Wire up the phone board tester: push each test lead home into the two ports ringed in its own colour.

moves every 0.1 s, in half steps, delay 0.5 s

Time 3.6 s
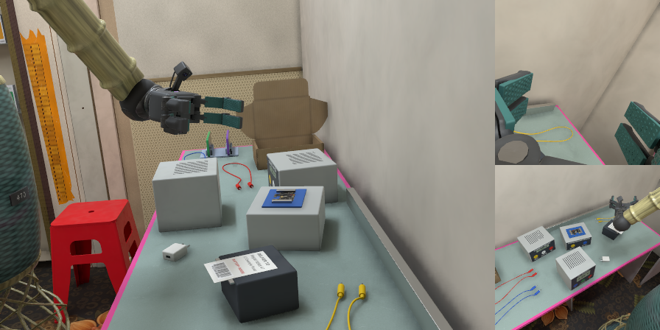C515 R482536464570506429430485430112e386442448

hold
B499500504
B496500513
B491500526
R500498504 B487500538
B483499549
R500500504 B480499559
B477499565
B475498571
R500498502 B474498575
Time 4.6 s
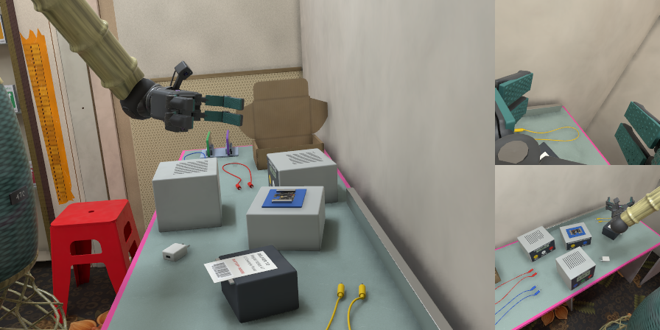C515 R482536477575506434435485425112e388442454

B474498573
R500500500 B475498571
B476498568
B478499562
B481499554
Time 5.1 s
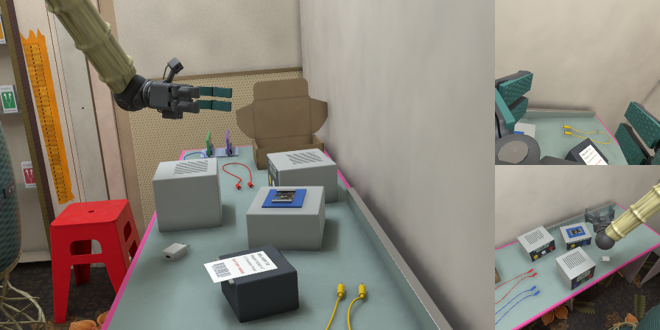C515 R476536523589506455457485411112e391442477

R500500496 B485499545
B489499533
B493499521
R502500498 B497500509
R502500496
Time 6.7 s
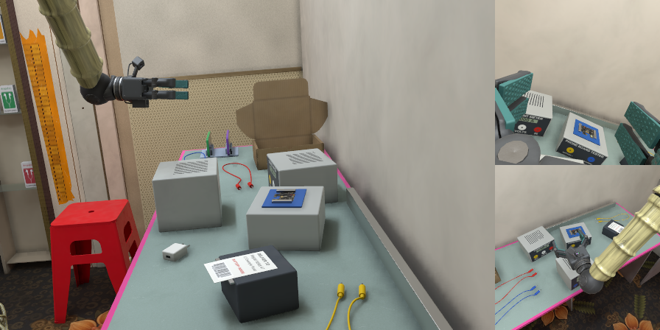C515 R453536574599507486487486402112e388443503

R503528528560514543500e568550427
R503526525559518545489e566554431
R502528522557522547500e561556436
R502526522555526546497e556558444
R501528524555532546500e554560452
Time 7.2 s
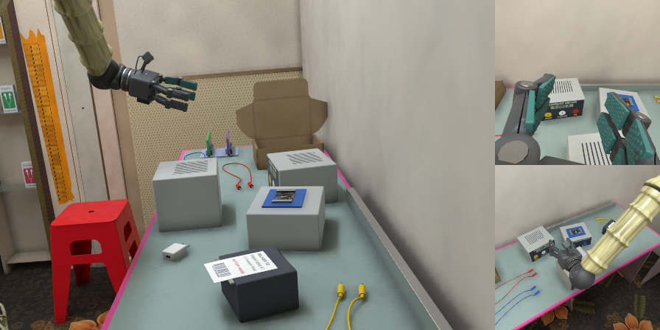C515 R455544585591540492479530407065e405453489

R501528524553538546500e551560457
R500528522549544548500e546560467
R500526522547548547500e539556472
R501528524543554545500e534550482
R501530524540560543500e529544491
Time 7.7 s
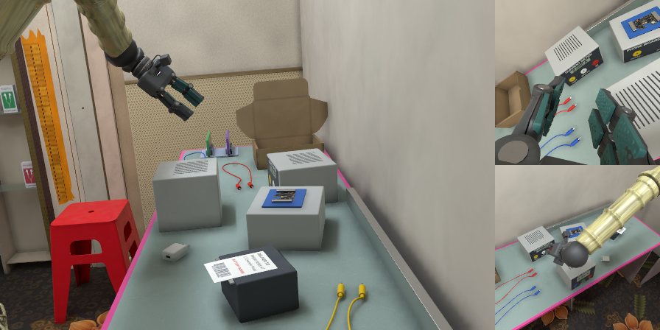C515 R456551592566575507442557441044e421468474

R501532526538570538500e522532502
R501534526533576534500e512518515
R503534528529580529500e505506525
R503536528527582525500e503502530
R505534527528584523500e502500532
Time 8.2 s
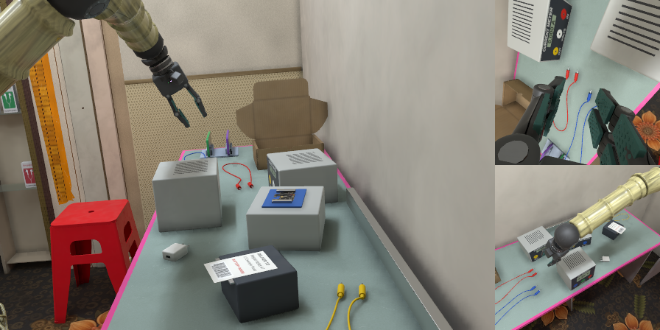C515 R456559598536591521407537501044e432482468

R505534525525586525500e500498536
R503534526523586527500e500500540
R503536528519584528500e501502546
R505536529515584532500e502504551
R503538526511584531500e502508557
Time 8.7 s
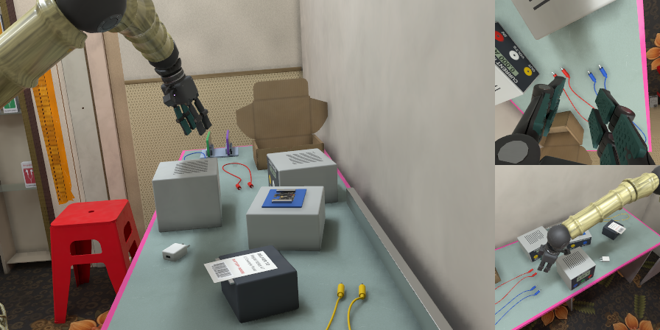C515 R457569606528592526431500572044e433484476

R503540528505584531500e501512563
R503538530501584530500e501514568
R504540533497582528500e498518574
R504544535493582527500e497524580
R506544539489578523500e495528586
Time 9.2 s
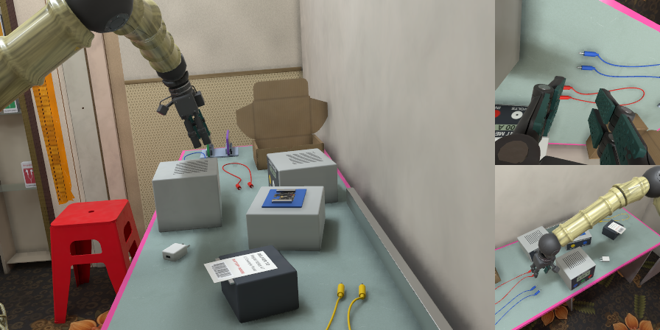C515 R458579613522595522509476597044e434485489

R505544543488570519500e495532586
R505538543491556511500e494532574
R506530537495538506500e492524557
R504516523498518502500e495514530
R499504508500506500500e499504508
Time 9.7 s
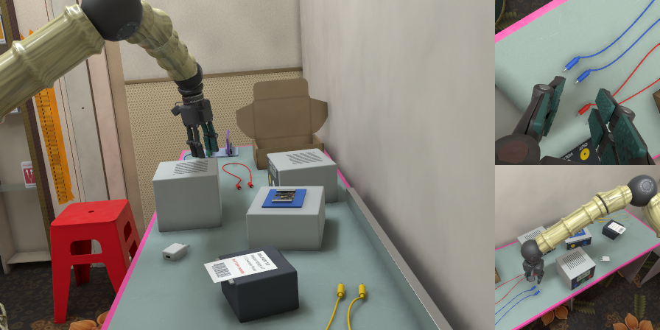C515 R460590622507600507580490559044e433491510

hold
hold
R502522498500500498492
R504548496500500498485
R504562496e511530507
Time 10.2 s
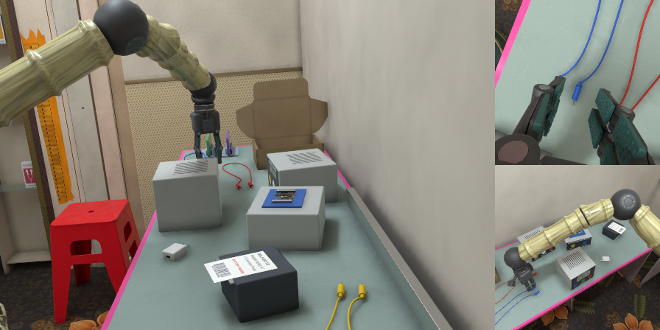C515 R461598631500600499597501525044e432497523

R504562496e513534507
R502554498e509528509
R500538500e505518507
R500520500500502500500
hold
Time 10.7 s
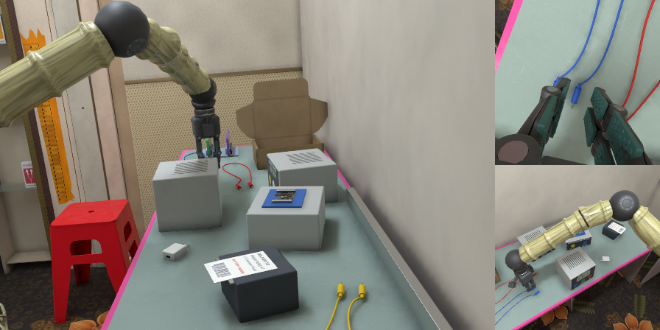C515 R462605630501600500597500525029e433500524

hold
hold
hold
hold
R498500502
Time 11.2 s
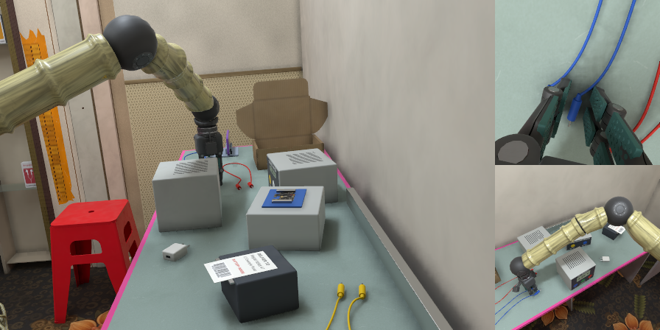C515 R462616630500600500597500524029e435505526

R498502502500500500471
hold
hold
hold
R500496500
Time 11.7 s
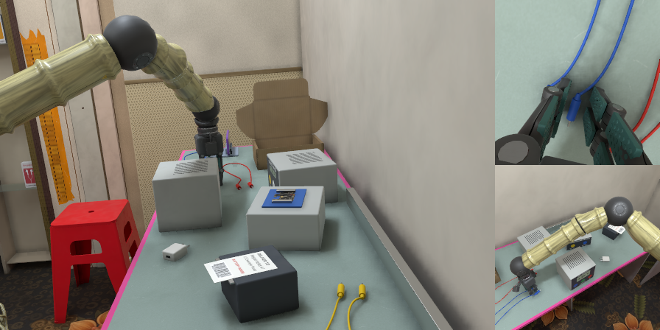C515 R462616630500600500597500524029e435505526

R500488500
R500478500
R500468500
R500462500
R500474500e499490492
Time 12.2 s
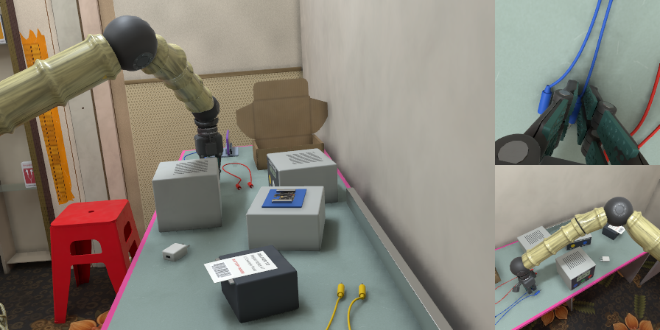C515 R462616630500600500597500524011e435505526

hold
hold
R498500502
hold
hold
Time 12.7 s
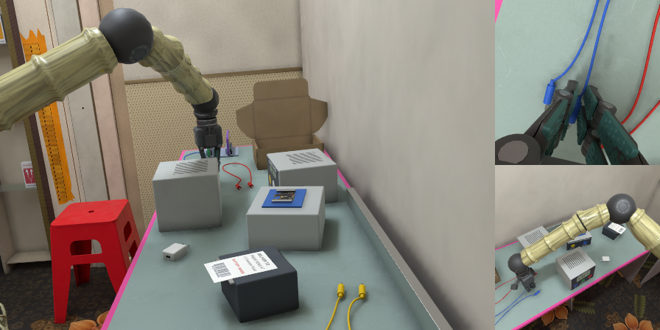C515 R462608630500600500597500524011e433501525

hold
hold
hold
R516476502502498498500
R534452500506494497500
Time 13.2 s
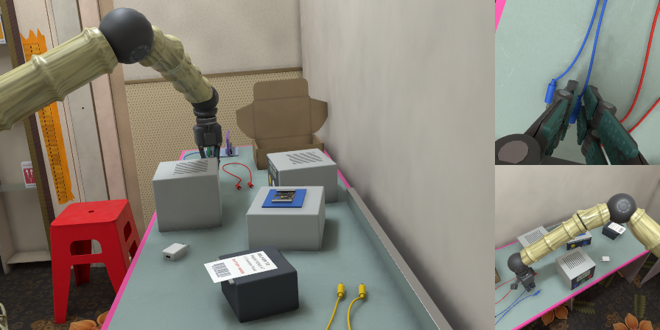C515 R462608630500600500597500524011e434501525

R550430485517490496500e513480441
R558418470527486491500e519474401
R558412448538482484500e519464363
R552414433543480479500e516466339
R545422418545478473500e507470324
R538430408542478466500e493476322
R531440401533478457500e477470341
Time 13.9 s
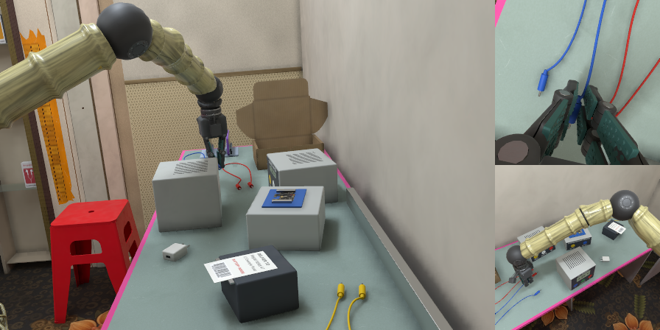C515 R470597629503600509595494529011e435497513

R523448396519480452500e461460365
R516456389501482452500e449448396
R513466385483484454500e443444417
R511476380468486458500e442446437
R507488378460488463500e445452448
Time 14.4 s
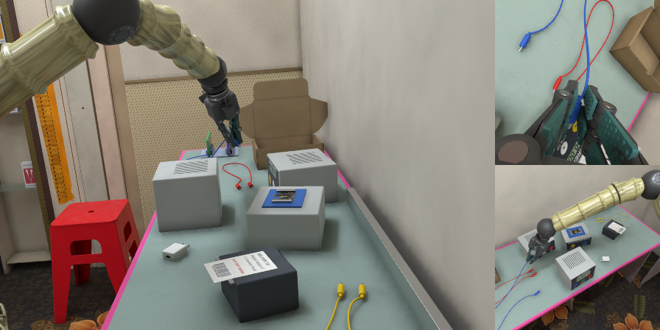C515 R484574604526582551578452539011e435488467

R501498377453488473500e450456458
R497508377447486484500e455464467
R491524380445484504500e469482468
R485538384447482520500e486502466
R480556391454480533500e506526462
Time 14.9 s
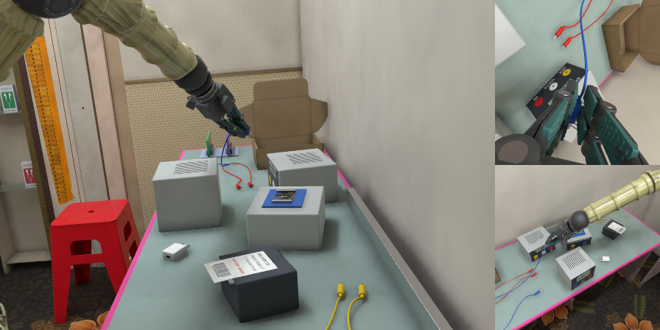C515 R487566576548574548548433556011e420474443

R473570398461478542500e520546464
R469586414469478545500e531556473
R465594432475480544500e538558486
R465598450482482536500e538554498
R468594464487486529500e536548504
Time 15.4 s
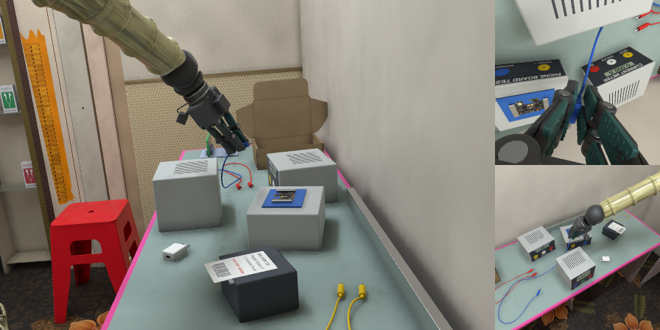C515 R485572543543588520533464587011e414473431

R474576479492492517500
R483554490497494508500
R490526497
hold
R498500500
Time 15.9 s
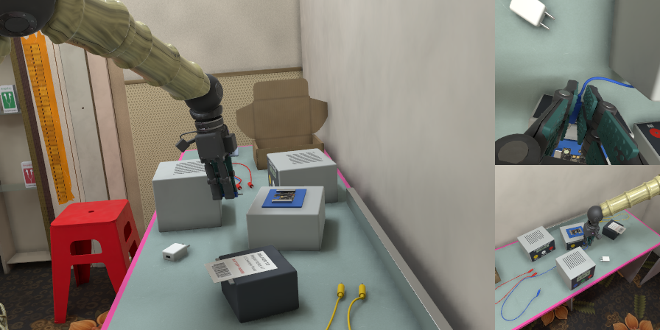C515 R476596523506600502522496597011e423488427

hold
R502500500
R514500502
R526500503500502500500
R532502503e511510509
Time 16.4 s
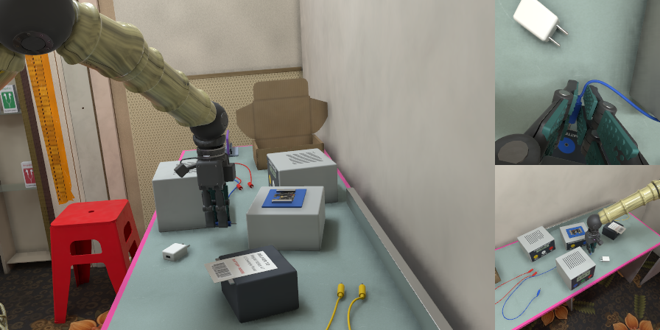C515 R473606521500600500518500598011e425490427

R528500503e509510507
R516500502e506504505
Re502500502
hold
hold
hold
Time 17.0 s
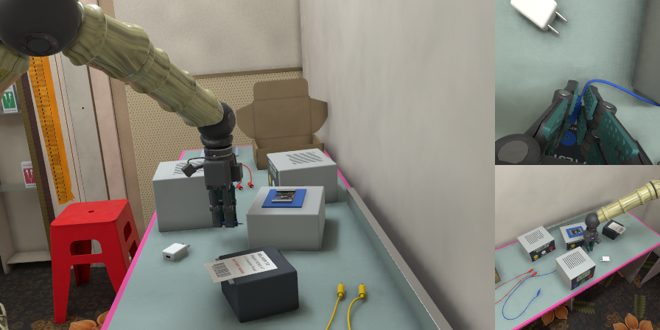C515 R479607521500600500519500598011e427492429

R504498498
R506496499
R510502497
R512508497
R510506499
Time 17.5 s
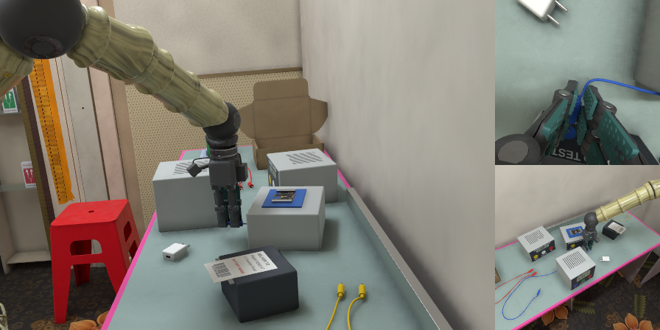C515 R480607521500600500519500598011e427492430

R506500499
R504500500
R502500500
hold
hold
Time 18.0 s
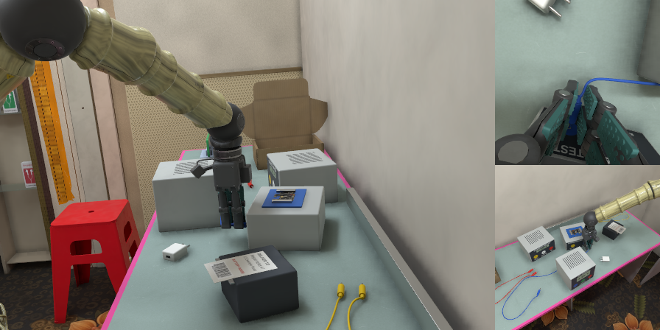C515 R482608521500600500519500598011e428493430

R506500499
R514498498
R519498496
R521498496
hold
hold
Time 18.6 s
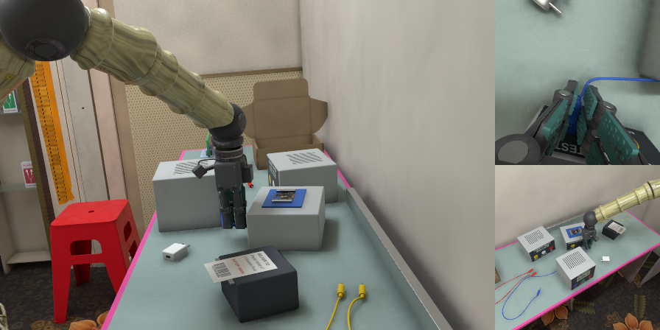C515 R484608520500600500519500598011e428493430

R504498500e500502498
R498500502
R496498502
hold
hold
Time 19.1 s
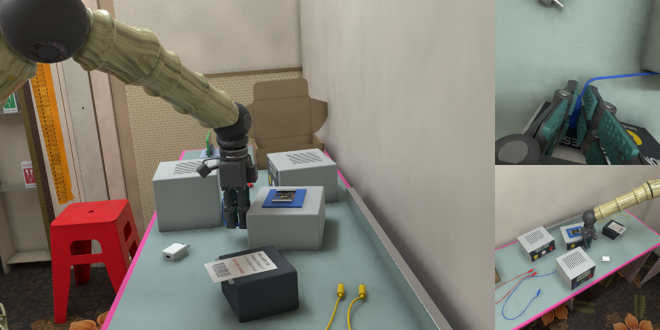C515 R485608520499600500519500598011e428494431

R498498500500500500517
R500498500
hold
R498496502
R487474505
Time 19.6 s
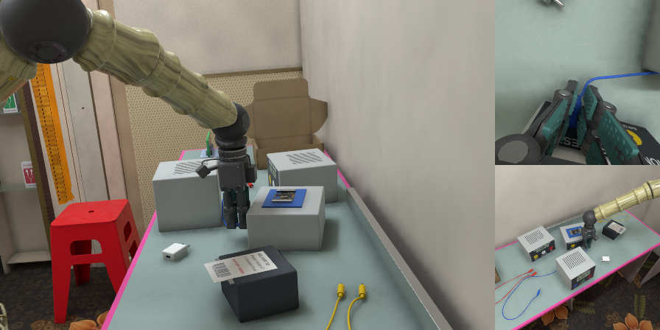C515 R485608520500600500519500598011e428494430

R479446508500502498500e479476490
R475420511501504492500e468462482
R472408517503506488500e460454482
R471402527506508481500e453446485
R470406539509510475500e451444491
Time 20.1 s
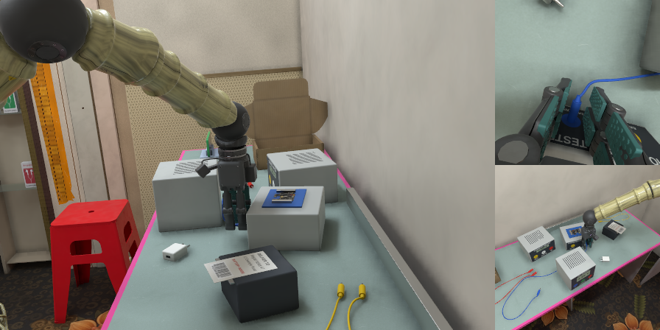C515 R484606520500600500519500598028e427492430

R470412551511510471500e454442501
R471422561515512471500e459444510
R470434573519512472500e465446522
R469444585521512474504e472450537
R467458595522512480500e482456550
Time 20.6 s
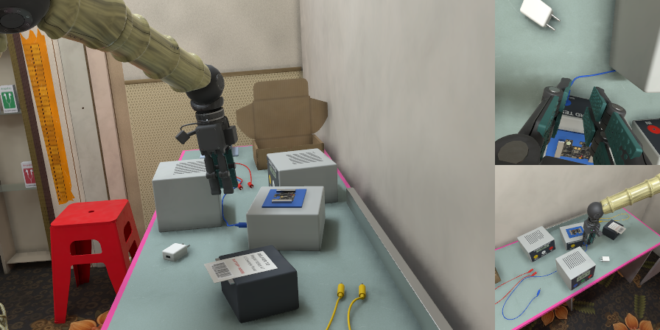C515 R477581527516599505525491596028e416479425

R469472599523512488506e491462561
R473486602521512496500e504470571
R473496604518512502504e514482578
R474508606517512508500e519490583
R476518606517512510503e525496587
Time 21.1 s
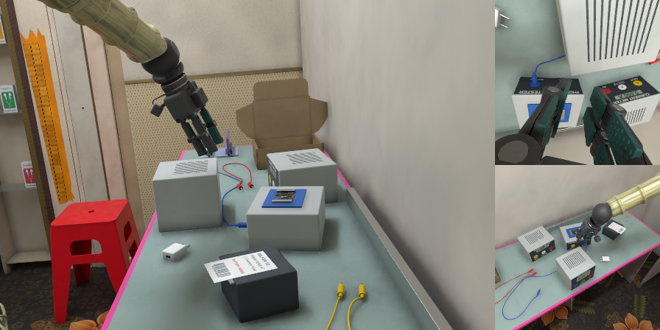C515 R468564548541590518531468589032e407465434

R477528602510512515500e532506592
R479534600504512521500e538518595
R479542598497512526500e543532599
R480548592493512529500e547544602
R480554586487512531500e547552604
